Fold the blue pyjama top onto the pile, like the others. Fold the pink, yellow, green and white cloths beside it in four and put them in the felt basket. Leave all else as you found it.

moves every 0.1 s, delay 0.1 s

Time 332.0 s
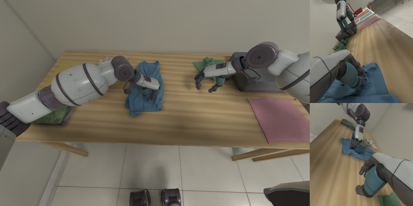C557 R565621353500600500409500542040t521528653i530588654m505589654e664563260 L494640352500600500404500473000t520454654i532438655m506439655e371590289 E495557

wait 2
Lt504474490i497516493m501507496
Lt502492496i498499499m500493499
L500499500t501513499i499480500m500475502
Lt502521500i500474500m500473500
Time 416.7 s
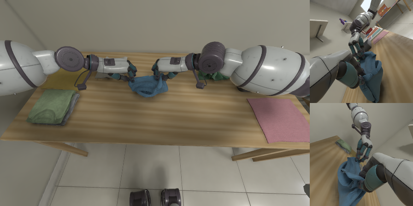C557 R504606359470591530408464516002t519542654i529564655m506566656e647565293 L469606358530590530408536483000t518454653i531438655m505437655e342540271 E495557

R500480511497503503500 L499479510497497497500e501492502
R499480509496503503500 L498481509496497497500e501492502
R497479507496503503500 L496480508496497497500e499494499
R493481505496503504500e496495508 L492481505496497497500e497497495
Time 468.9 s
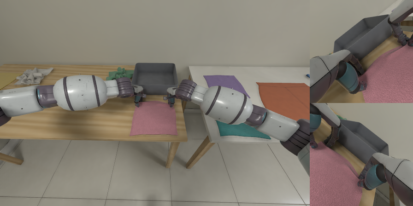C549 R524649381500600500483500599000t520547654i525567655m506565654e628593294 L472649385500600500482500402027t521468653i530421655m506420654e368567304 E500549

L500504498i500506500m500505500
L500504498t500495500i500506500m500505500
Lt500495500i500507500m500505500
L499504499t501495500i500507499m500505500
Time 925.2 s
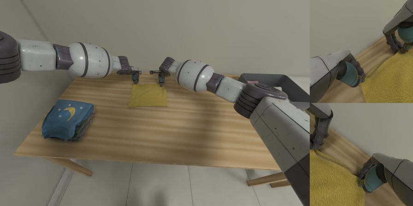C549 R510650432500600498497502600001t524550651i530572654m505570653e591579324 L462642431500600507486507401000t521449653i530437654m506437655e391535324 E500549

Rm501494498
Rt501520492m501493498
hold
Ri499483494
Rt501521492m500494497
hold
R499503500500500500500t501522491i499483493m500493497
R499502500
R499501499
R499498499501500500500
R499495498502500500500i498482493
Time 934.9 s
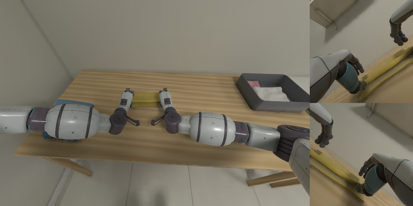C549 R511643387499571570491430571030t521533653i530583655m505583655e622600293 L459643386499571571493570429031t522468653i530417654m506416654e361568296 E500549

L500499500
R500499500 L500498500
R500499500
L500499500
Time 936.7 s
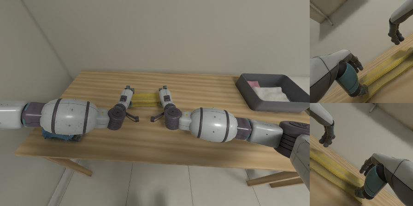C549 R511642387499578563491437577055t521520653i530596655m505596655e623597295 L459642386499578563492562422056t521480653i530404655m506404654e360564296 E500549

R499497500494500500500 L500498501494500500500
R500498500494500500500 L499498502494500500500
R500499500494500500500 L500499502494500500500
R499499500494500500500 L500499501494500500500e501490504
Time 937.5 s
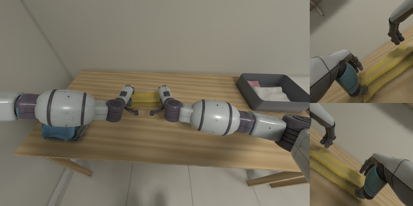C549 R510641386499587549490452587056t521520653i530596655m505596655e623592298 L459641386499587549492549413056t521480653i530404655m506404654e360557298 E500549

R500500501494500500500 L500499501494500499500
R499499501495500500500 L500499501494500500500
R499499501495500500500 L500499502494500500500
R500498501494500500500 L500499501494500500500
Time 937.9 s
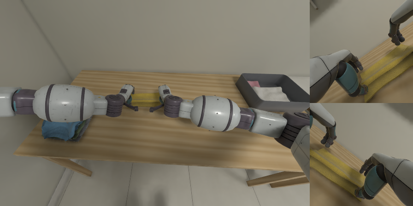C549 R510641386500591541490459591056t521520653i530596655m505596655e623590300 L459640387499591541493541409056t521480653i530404655m506404654e360554299 E500549

R500498501494500500500 L500500501494500500500
R500499501494500500500 L500500502494500500500e504491505
R500500501494500500500 L500500502494500500500
R500499501494500500500e499491506 L501499502494500500500
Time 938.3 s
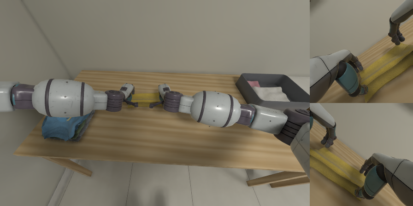C549 R510641386500594533490467594056t521520653i530596655m505596655e622588302 L459641387499594533493533406056t521480653i530404655m506404654e361551300 E500549

R500499501494500500500 L501499502494500500500
R500499502494500500500 L500499502494500500500
R500500502494500500500 L500500502494500500500
R500499502495500500500 L500499502495500500500
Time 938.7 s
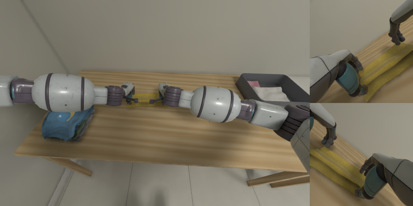C549 R510641386500597525490475596056t521520653i530596655m505596655e621585304 L459641387499597525493525403056t521480653i530404655m506404654e362548302 E500549

R500500502495500500500 L500500502495500500500e503490504
R499500502494500500500 L500500503494500500500
R499500503494500500500 L500500503494500500500
R500500503494500500500 L500500502494500499500
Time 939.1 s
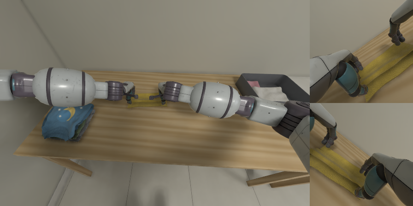C549 R510641387500599517490483598056t521520653i530596655m505596655e620583306 L459641388500599517493517402056t521480653i530404655m506404654e363544303 E500549

R501500502494500500500 L500500502494500500500
R501499502495500500500 L500500503494500500500
R500500503495500500500 L501500503494500500500
R500501503494500500500 L500500503494500500500
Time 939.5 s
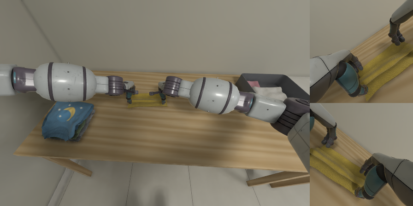C549 R510641387500600509490491599056t521520653i530596655m505596655e619581308 L459641389500600508493508401056t521480653i530404655m506404654e365541305 E500549

R500501502494500500500e497493505 L499501503495500500500
R500501502494500500500 L500501502495500500500
R499500502494500500500 L500500502494500500500
R500502502494500501500 L500501502494500500500e507492506
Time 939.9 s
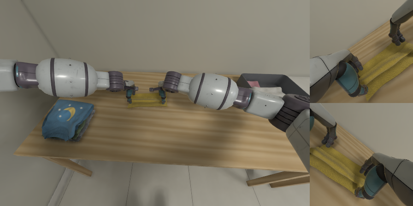C549 R510642388500600500490500599056t521520653i530596655m505596655e617579310 L459642390500600500493500400056t521480653i530404655m506404654e367539307 E500549

R500505502495500501500 L500505502494500500500
R501508502495500500500 L500508501494500500500
R500509501495500500500 L500509501496500500500
R500508501497500500500 L500508501497500500500
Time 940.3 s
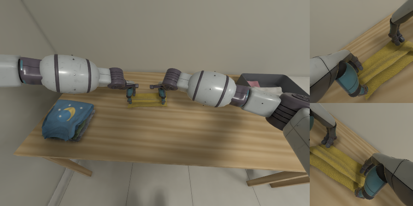C549 R510644388500600492490508599056t521520653i530596655m505596655e615579311 L459644390500600491493491401056t521480653i530404655m506404654e369537309 E500549

R500506500 L500505500
R500502499499500500500
L500500500
hold
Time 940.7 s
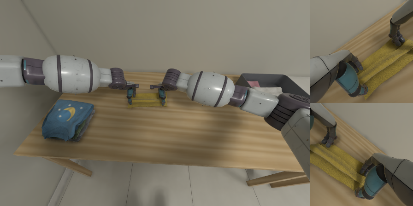C549 R510646388500599489490511599056t521520653i530596655m505596655e615580311 L459646390500599489493489401056t521480653i530404655m506404654e371538310 E500549

hold
R500502500 L500501498
R500503499 L500502496
R500503497 L500502494
R500502496 L500501493
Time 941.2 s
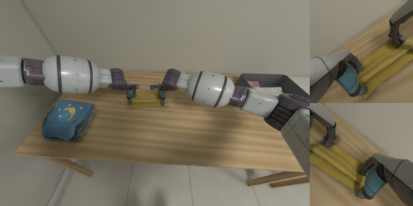C549 R510647388500599489490511599056t521520653i530596655m505596655e615580311 L459646389500599489493489401056t521480653i530404655m506404654e370539310 E500549

R500500496 L500500493
R500499496 L500500493e497497498
R500497496m501501499e502496501 L500500493
R500496497 L500499493
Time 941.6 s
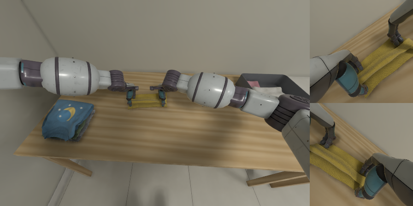C549 R510646386500599489490510599056t521520653i530596655m505596655e615581311 L459646386500599490493490401056t521480653i530404655m506404654e369538309 E500549

R500494498 L500498493
R500495497 L500498493
R500494498 L500497493
R500494498 L500495493
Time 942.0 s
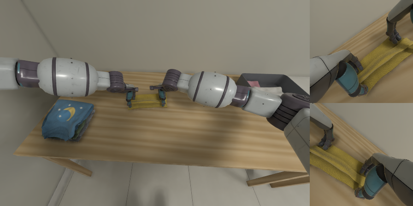C549 R510644385500599489490511599057t521519653i530596655m506597654e616579311 L459645383500599490493490401056t521480653i530404655m506404654e368538308 E500549

R500494497 L500495494
R500494497 L500494495
R500494496 L501494494
R500495496 L501494494
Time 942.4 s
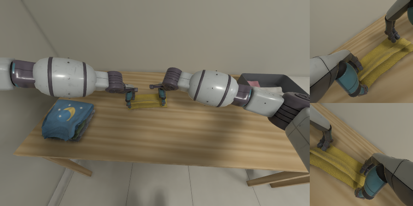C549 R510642384500599489490511599057t521519653i530596655m506597654e617578311 L459643381500599490493490401056t521480653i530404655m506404654e366537306 E500549

R500496497 L500496497
hold
R500500501
hold
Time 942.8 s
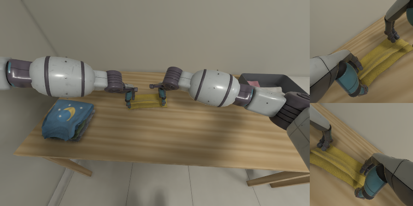C549 R510640383500599489490511599057t521519653i530596655m506597654e617578311 L459642379500599490493490401056t521480653i530404655m506404654e365536306 E500549

L500500500
hold
R501500500 L500499500t500503500i500497500m500497500
R502500502 L500498502499501499500t500507500i500493500m500493500
R504499504499500500500 L500497503498502499500t500510500i500490500m500490500
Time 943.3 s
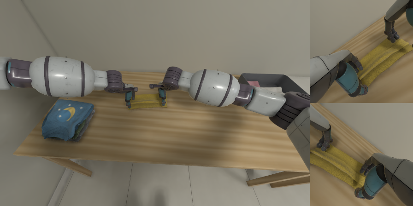C549 R510640383500599489490511599057t521519653i530596655m506597654e617578311 L459641379500599489493489401057t521481653i530404655m506403654e365536306 E500549

R506499505498499500500 L499496504498502500500t500509500i500491500m500491500
R508499505498499500500 L499496505497502500500e504492503
R508499505498499500500 L500496506497503499500
R508499505498499500500 L500497506497503499500
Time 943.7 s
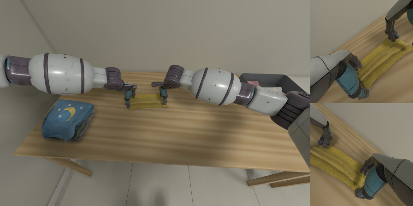C549 R513640385500599487489513599057t521519653i530596655m506597654e618577310 L459640381500599486490486401078t521491653i530393655m506393654e366534306 E500549

R508501504498500500500 L499499505497503500500
R509501504498499500500 L499500505497503500500
R510501504498499501500 L500501506497502499500
R511502505498499501500 L500502506497502499500
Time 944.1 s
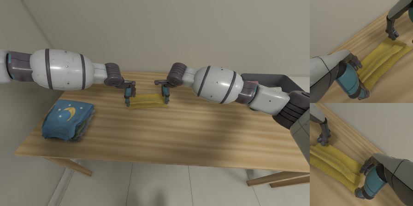C549 R516640386500599484488516598057t521519653i530596655m506597654e619576310 L459639383500598482485482403079t521492653i530392655m506392654e367533307 E500549

R510504504497499500500 L500502505497502499500
R508505503497498500500 L499503504497502499500
R505505502 L499504503497502500500
R503506500499499500500e502498500 L499506502
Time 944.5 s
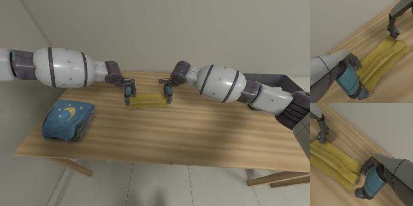C549 R520642388500598480486520597057t521519653i530596655m506597654e621576309 L459640385501597477482478404079t521492653i530392655m506392654e369533308 E500549

R501507498 L501509501e503502503
R500508498 L500511500e502502502
R500507498 L500508500
R500504498 L500505500
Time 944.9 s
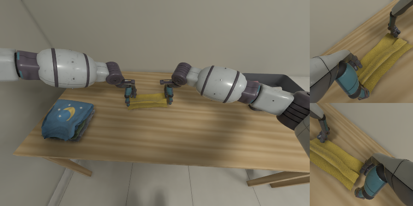C549 R521644387500598479485521597057t521519653i530596655m506597654e621575309 L459643385500597476481476405079t521492653i530392655m506392654e370534310 E500549

R500502499 L500503500m500499500
hold
Li500499500
Lm500498501
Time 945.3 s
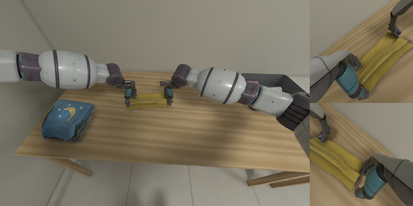C549 R521645387500598479485520597057t521519653i530596655m506597654e621576308 L459645385500597476481477405079t521492653i530392655m506393654e370535310 E500549

R499501498
R498501495
R497501493
R497500493 Li499499500
R497500493
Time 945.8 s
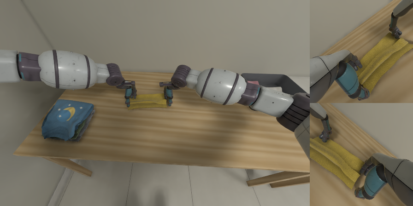C549 R520646385500598479485520597057t521519653i530596655m506597654e622577308 L459645385500597477481477405079t521492653i530392655m506392655e370535310 E500549

R497500493
R497500493 Li500499500
R498499494 Lm500498500
R498499496
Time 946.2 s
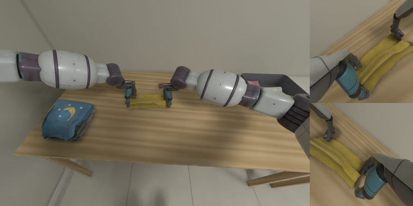C549 R519645382500598480485520597057t521519653i530596655m506597654e622577307 L459645385500597477481477405080t521492653i529392655m506392655e370535310 E500549

hold
hold
hold
R500498499 Lm500498501
R499497497
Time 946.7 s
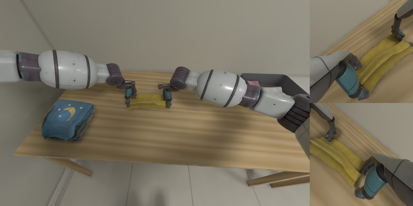C549 R519645381500598479485520597057t521519653i530596655m506597654e622577307 L459645385500597477481477405080t521492653i529392655m506392654e370535310 E500549

R498497495 Li501500500
R497499493
R496500492
R495501491
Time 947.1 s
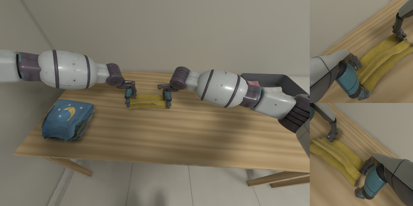C549 R518644379500598479485520597057t521519653i530596655m506597654e623577307 L459645385500597477481477405080t521492653i530392655m506392655e370535310 E500549

R495500492 Lm500497500
R495499493e499498501
R494498493e499497502
R494497494
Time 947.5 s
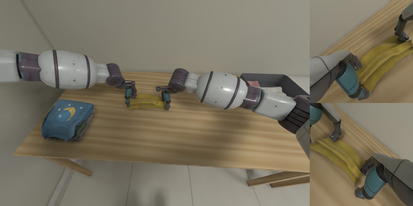C549 R516644375500598480485520597057t521519653i530596655m506597654e623577307 L459645385500597477481477405080t521492653i530392655m506391655e370535310 E500549

R494498494
R495496495 Li499500500m500499500
R495495495
R496495496
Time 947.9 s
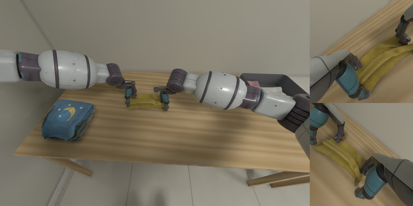C549 R514642373500598480485520597057t521519653i530596655m506597654e622577307 L459645385500597477481477405080t521492653i530392655m506391655e370535310 E500549

R497497497
R499499499
Lm500499500
hold
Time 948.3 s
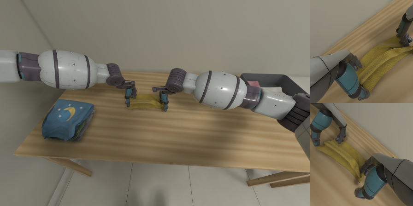C549 R512641371500598480485520597057t521519653i530596655m506597654e622577308 L459645385500597477481477405080t521492653i530392655m506391654e370535310 E500549

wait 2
Lm500499500
Lm500500501
R499500500500499500500
R498501500 Li501500500
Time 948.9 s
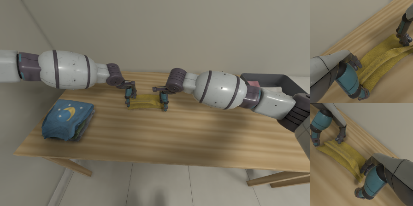C549 R512641371500598479485520597057t521519653i530596655m506597654e622577308 L459645385500597477481477405080t521492653i530392655m506391654e370535310 E500549

R496501500500498501500
R495502500500497501500
R494502500500496501500 Lm500500499
R494502500500496501500
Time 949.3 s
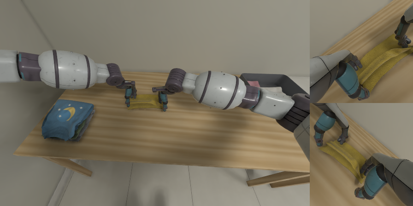C549 R511641371500598479481520596057t521519653i530596655m506597654e621577308 L459645385500597477481477405080t521492653i530392655m506392655e370535310 E500549

R494501500500497501500
R494501500500497501500 Li500499500
R493501501500496501500
R494501501500496500500 Li499499500m500500501
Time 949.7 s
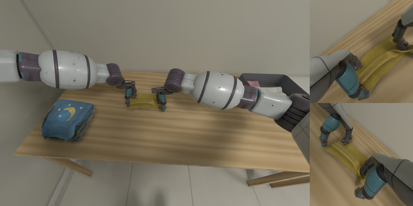C549 R508642371500598479476520595057t521519653i530596655m506597654e620578308 L459645385500597477481477405080t521492653i530392655m506392654e370535310 E500549

R494501501500496500500 Li499500500
R494501501500497501500
R495500502500497501500
R495500502500497501500
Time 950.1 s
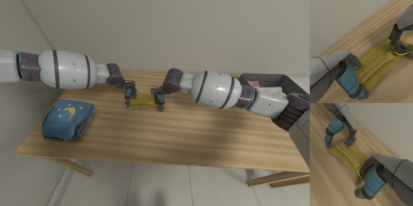C549 R505642372500598479470520593057t521519653i530596655m506597654e619578309 L459645385500597477481477405080t521492653i530392655m506392654e370535310 E500549

R495500502500497501500
R494501502500496501500e498497503
R493500502500496501500
R493500502500496501500
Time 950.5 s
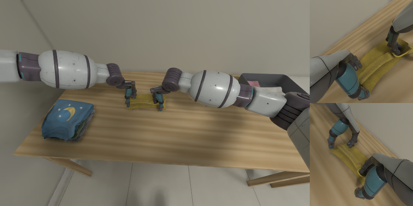C549 R503642372500598479465519592057t521519653i530596655m506597654e618578310 L459645385500597477481477405080t521492653i529392655m506392654e370535310 E500549

R493500502500497501500
R493500503500497501500
R493500503500497501500
R493500502500497501500 Li501500499
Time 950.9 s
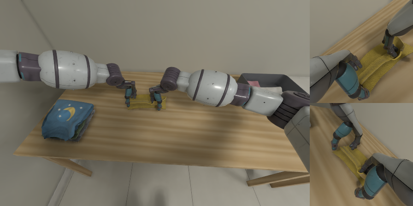C549 R500642373500598479460519590057t521519653i530596655m506597654e616578312 L459645385500597477481477405080t521492653i529392655m506392654e370535310 E500549

R493500502500496501500
R492501502500496501500 Li501500500
R492501502500496501500
R493501502500497501500
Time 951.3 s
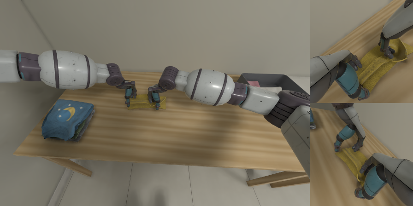C549 R497642374500598479455519587057t521519653i530596655m506597654e614578313 L459645385500597477481477405080t521492653i530392654m506392654e370535310 E500549

R495500502500498500500
R496500501500498500500 Li499500500
hold
Lm499499500
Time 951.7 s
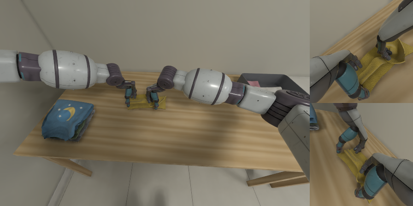C549 R495642374501598479452519586057t521519653i530596655m506597654e612578314 L459645385500597477481477405080t521492653i530392654m506392654e370535310 E500549

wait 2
Rt500504500i500496500m499497501
R500501500501500500500t500506500i500494500m499496501
R500501500502500500500m500495501
R500501500502500500500t500505500i500494500m500494500 L499502500499500500500
R500501500502499500500t500504500i500494500m500494500 Li500499501m500499501
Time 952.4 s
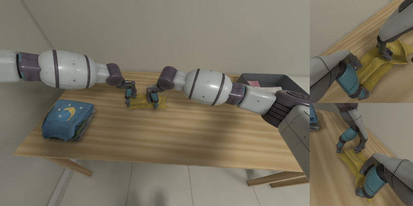C549 R495642374500598481452517586048t521524654i530591655m506593655e612578314 L459645385500597477481477405080t521492653i530392654m505392654e370535310 E500549

R501501500503499500500t500504500i500494500m500494500
R501501500503500499500t500505500i500494500m500494500
R501501500502500499500t500505500i500494500m500494500
R500501500502500500500t500505500i500494500m500494500 Li501500500m501499500
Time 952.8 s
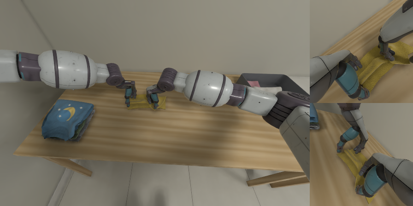C549 R495643375501599485451514586036t521529654i530584655m506586655e613579313 L459645385500597476481477405080t521492653i530392655m505392655e370535310 E500549

R500501500502500500500t500505500i500494500m500494500
R501501500502500500500t500505500i500494500m500494500 Li500500499
R501501499503499499500t500505500i500494500m500494500
Rt500506500i500494500m500494500
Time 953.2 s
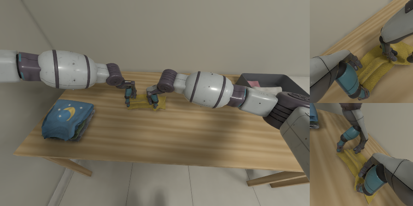C549 R495643375501599487451512587022t522535654i530576655m506578655e614579312 L459645385500597477481477405080t521492653i530392655m506392655e370535310 E500549

R500501500502500500500t500506499i500493499m500494499
R500502500502500500500t500506499i500493499m500494499 Lm499499500
R500502500503500500500t500505500i500494500m500494500
R500501500503500500500i500496500m500495500
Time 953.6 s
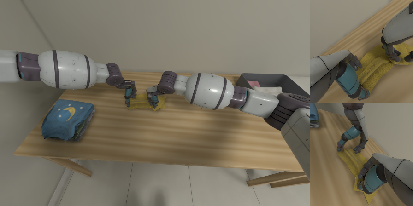C549 R496643374502600491451509587008t522541653i530568654m506571654e614580312 L459645385500597476481477405080t521492653i530392654m506392655e370535310 E500549

R500501499502500500500t500504500i500495500m500495500
R501501500502499499500t500505500i500498500e502497500
R501501500502499500500t500505500i500500499
R500500500502500501500t500505500i500501500
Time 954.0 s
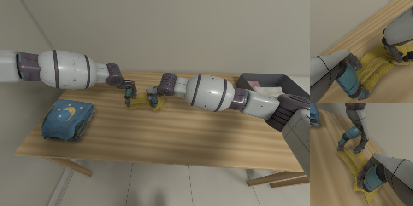C549 R496644374502600495450506587000t522546653i530563655m506565655e615580311 L459645385500597476481477405080t521492653i530392654m506392654e370535310 E500549

R501502499502500501500t500503499i500498499m500499500
R501501500502500501500t501511496i499492497m500496498
R501501500502500501500t501517493i499487495m500494497
R501501500502500501500t501514495i499490496m500496498
